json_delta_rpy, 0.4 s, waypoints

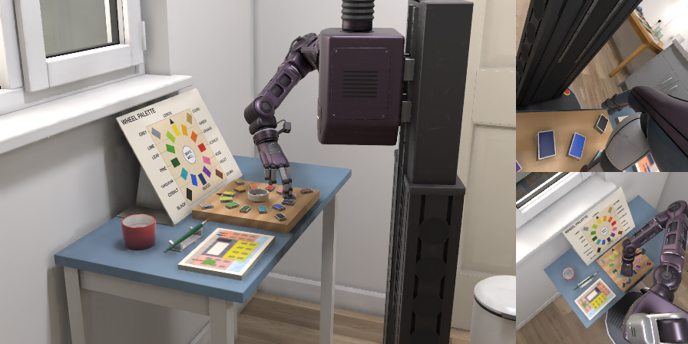R 217 -191 84, 0 0 -100, -47 88 0, 81, tips 13 -11 103, 20 90 104, 5 90 105, -8 34 56, -18 33 50. Base. Camera 131 1308 623, 9 -95 -31, -100 -9 -1

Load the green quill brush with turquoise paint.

{"arm": {"position": {"x": 12.4, "y": 9.0, "z": 1.5}, "grip": 0.72, "thumb": {"thumb_x": 0.0, "thumb_y": 17.3, "thumb_z": 1.3}, "index": {"index_x": 0.0, "index_y": -13.9, "index_z": 1.5}, "middle": {"middle_x": 0.0, "middle_y": -13.9, "middle_z": 0.5}, "ring": {"ring_x": 0.0, "ring_y": -0.2, "ring_z": -0.7}, "little": {"little_x": 0.3, "little_y": 0.0, "little_z": 0.2}}}
